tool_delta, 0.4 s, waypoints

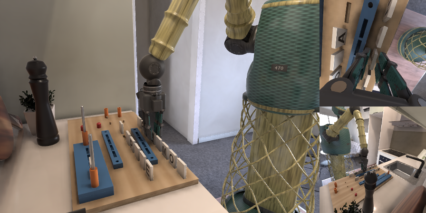R -25 322 724, 0 100 0, 92 0 39, 23. Base. Camera 381, 0 30 95, 100 0 0

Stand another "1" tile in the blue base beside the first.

R500500501500500500477 B500500500
